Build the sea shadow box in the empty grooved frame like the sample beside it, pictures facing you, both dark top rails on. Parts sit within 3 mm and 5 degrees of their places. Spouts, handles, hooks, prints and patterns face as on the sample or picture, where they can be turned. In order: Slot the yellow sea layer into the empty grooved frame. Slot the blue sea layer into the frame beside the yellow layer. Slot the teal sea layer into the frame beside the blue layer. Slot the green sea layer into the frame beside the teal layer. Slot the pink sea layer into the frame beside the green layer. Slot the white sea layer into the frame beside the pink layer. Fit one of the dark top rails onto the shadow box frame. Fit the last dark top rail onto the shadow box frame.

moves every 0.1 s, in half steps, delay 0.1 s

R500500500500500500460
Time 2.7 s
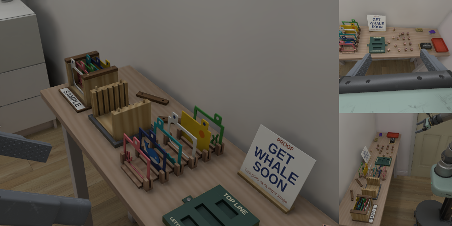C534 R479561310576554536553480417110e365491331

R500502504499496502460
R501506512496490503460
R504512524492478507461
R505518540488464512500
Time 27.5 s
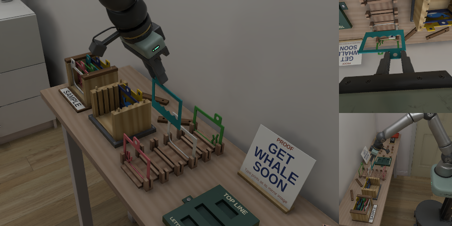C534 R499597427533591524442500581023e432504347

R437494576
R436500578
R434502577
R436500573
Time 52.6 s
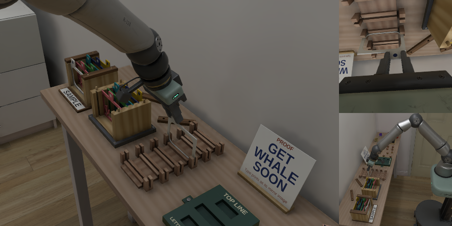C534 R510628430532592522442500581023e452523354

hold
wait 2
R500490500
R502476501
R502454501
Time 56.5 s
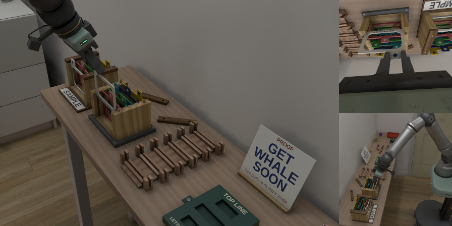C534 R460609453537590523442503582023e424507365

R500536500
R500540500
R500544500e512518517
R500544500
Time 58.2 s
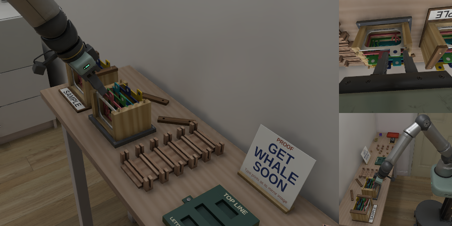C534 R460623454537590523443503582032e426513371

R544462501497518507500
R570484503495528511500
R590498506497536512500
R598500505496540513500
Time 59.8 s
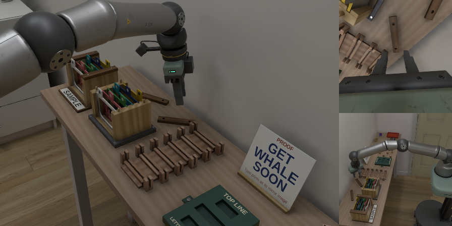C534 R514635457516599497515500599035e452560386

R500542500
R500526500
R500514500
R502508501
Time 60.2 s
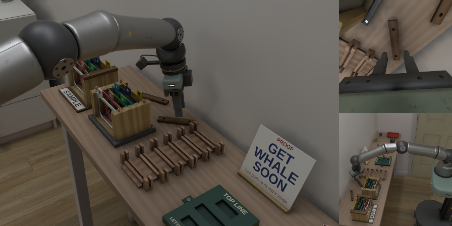C534 R514643457517599497515500599035e453564387

hold
R500500500
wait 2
R500508500
R500518500
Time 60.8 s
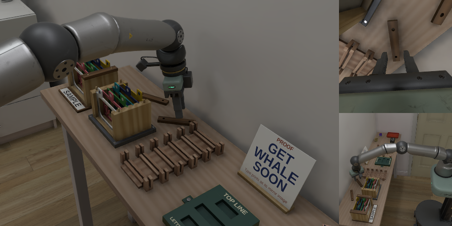C534 R514644457517599497515500599035e453565387

R500528500498502499500
R500530500
R500526500
R500516500
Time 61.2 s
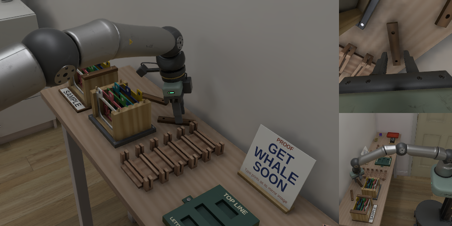C534 R514649457517598497516501599035e453568388

R500510500
R500508500
R500504500
hold
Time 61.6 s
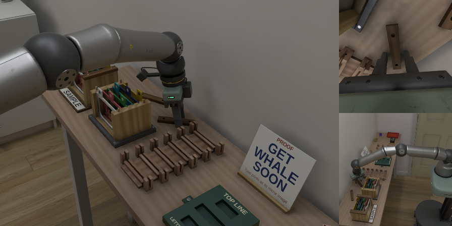C534 R515652457517598497516501599035e453570388

R500500500500500500475
hold
hold
hold
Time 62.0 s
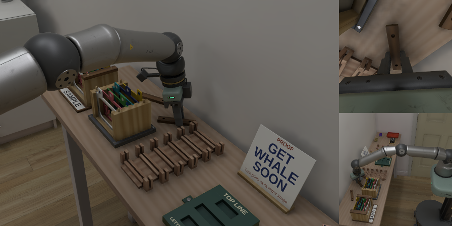C534 R514652457517598497516501599020e453570388

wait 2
R500488500
R500474500
R500452500e502472487
R500432500
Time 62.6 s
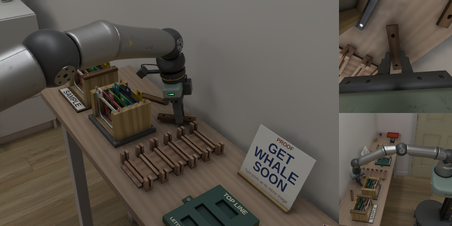C534 R514648457517598497516501599020e453568388

R501410498
R498400499
R495400497500496500500
R489410495500492500500
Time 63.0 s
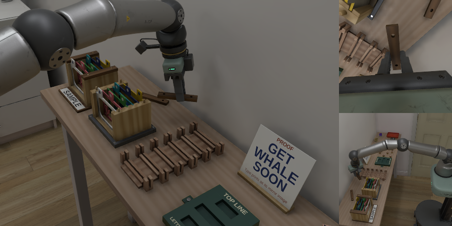C534 R514628457517598497516500599020e452559386

R470438483500478500500
R449466473500462500500
R427486462500448500500e494398426
R416496457499438502500
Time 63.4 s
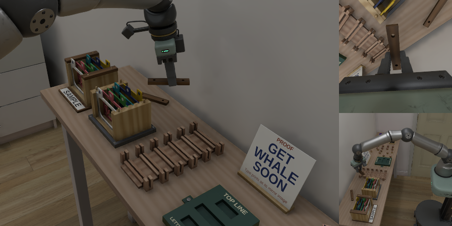C534 R506616453518598501494500600020e450541378

R417500455499440502500
R425502462499446502500
R441508471499458502500
R456512476499468502500
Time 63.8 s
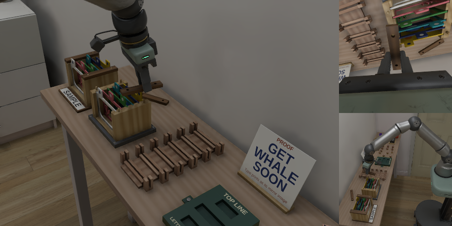C534 R489616444516598508453500588020e447524363

R474516485499480502500
R487518494
R498516499499498502500
R500510500
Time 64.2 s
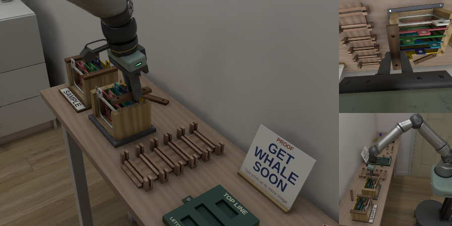C534 R484620441514598510442500582020e447521360

hold
hold
hold
R500508500501500498500
R499516502
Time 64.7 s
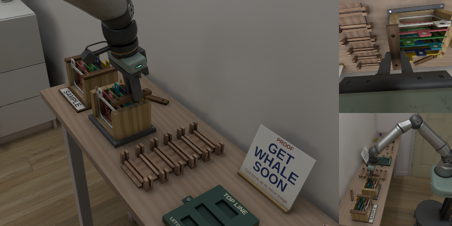C534 R484621441514599510442500581020e447522360

R499518502
R500516500500502500500
R500516500
R500516500
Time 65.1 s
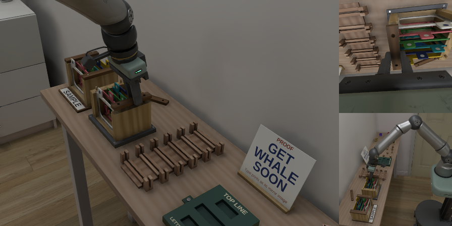C534 R484624441515598510442500582020e448523361

R500518500
R500524500
R498526499
R498522499
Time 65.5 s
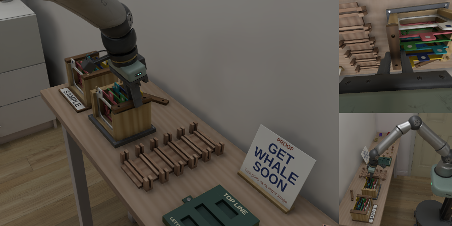C534 R484626441515598511443500582021e448523362

hold
hold
R498514499499500502500
R498512499
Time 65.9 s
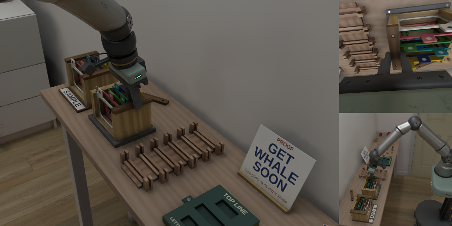C534 R484627442516598511443500582020e448524362

R498510499
R498506499
R498502499
R498500499499500502510
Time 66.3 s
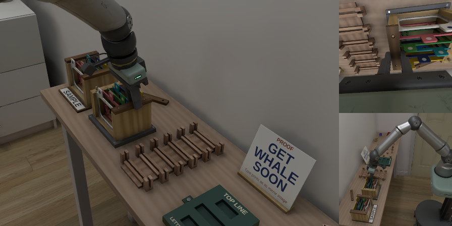C534 R484627442516598511443500582020e448523362

R500500500499500502507e509504495
R500500500
hold
R500498500
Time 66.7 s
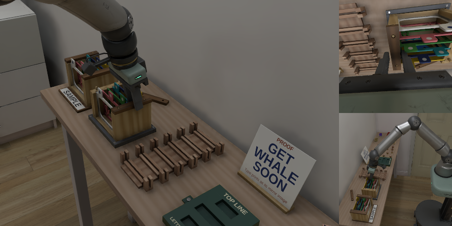C534 R484627441515598511443500582027e449524361

R500490500
R500482500
R495478497
R490482493
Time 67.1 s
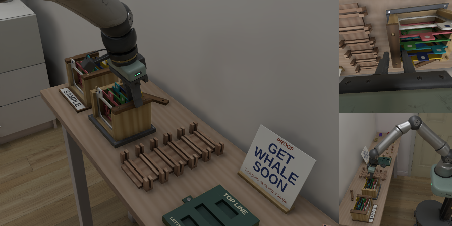C534 R484625441515598511443500582027e448523361

R478490485
R472498480500498500500
R476502482
R484506488
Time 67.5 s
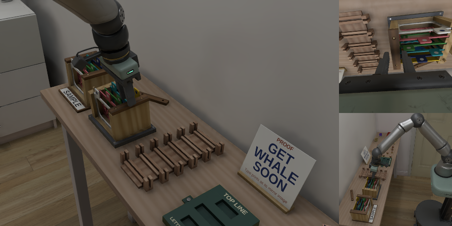C534 R479622438515598511442500581027e446519359

R492506494
hold
R498502499
R500502500497500501473
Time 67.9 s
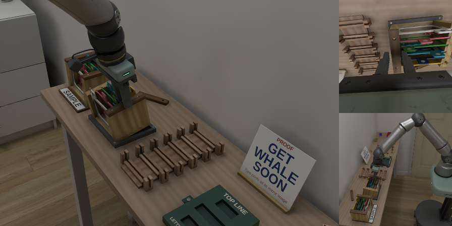C534 R478623437515598511442500581027e445517358

hold
hold
hold
R500500500
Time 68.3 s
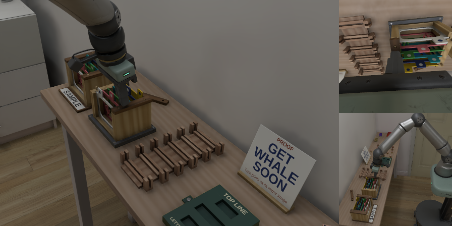C534 R478623437514598510442500581000e445518358

R500506500
R500512500
R499518502
R500522500
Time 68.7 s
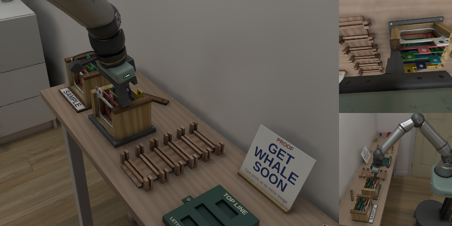C534 R478625437515598510442500581000e445518358

R500526500
R500532500
R500534500
R500536500
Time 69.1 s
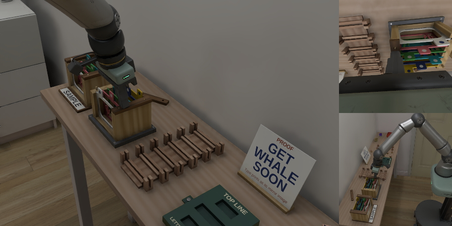C534 R478625437515598511442500581000e445518359

hold
hold
R500526500
R500510500
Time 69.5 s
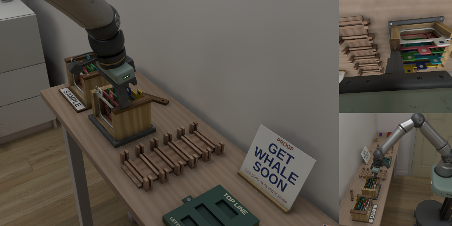C534 R478625437515598510442500581000e445519359

R501484503500498500500
R503456508501494498540e497488483
R507450526504478495540e504496487
R518466546507460495540
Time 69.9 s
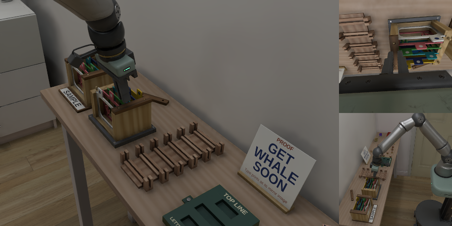C534 R478619438515598511438500579024e445517357

R524486569511440492540
R527496586513426491540
R528500598515418492513
R527500600519416494500
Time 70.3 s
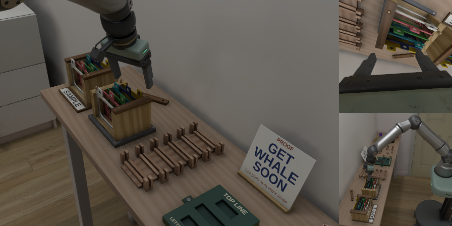C534 R483616455511596526409500541090e451524358

R526498597520416496500
R524498592519420498500
R519502580517430502500
R515506565514442503500
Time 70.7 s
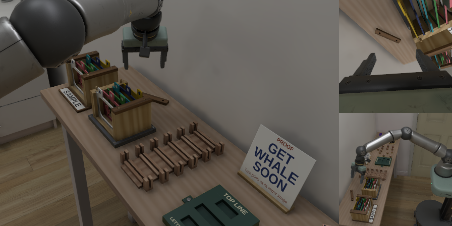C534 R489616475492591540402500481090e462547366

R512530544510458503500
R507556528506474501500
R505574513
R503582504
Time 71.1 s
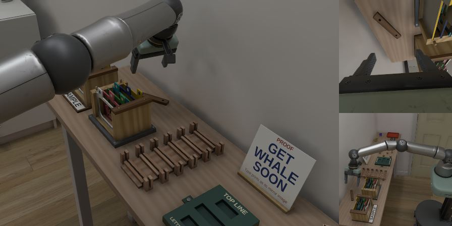C534 R490624484478588541411499454090e460567380

R502576501e508542497
R500564500
R500546500
R501528498
